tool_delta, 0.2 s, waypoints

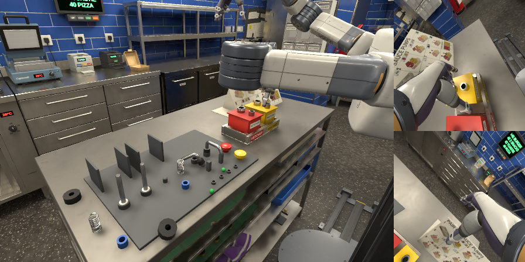R 136 -24 987, 0 100 0, -86 0 51, 96, tips 15 -12 123, 21 106 124, 4 106 125, -13 107 122, -28 104 102. L 298 281 844, 0 100 0, -51 0 -86, 72, tips 15 12 123, 15 -106 124, 6 -44 74, -10 -40 66, -22 -40 59. Base. Camera 421, 0 45 89, 100 0 0

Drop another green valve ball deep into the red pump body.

R500500500 L500500482499500500497t501495501i500503501m500500500r500500500l500500500 B500501500
